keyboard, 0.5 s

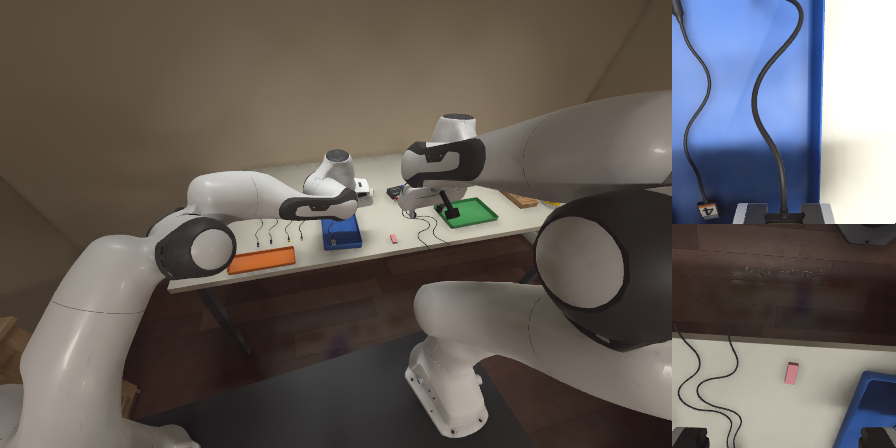R 278 481 573, 0 100 0, -96 0 -28, 80. L 44 611 722, 14 97 22, 98 -17 9, 17. Camera 720, 0 68 73, 100 0 0

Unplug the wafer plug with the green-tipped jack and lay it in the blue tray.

L> d11 f68 s48 k12 j7 x17
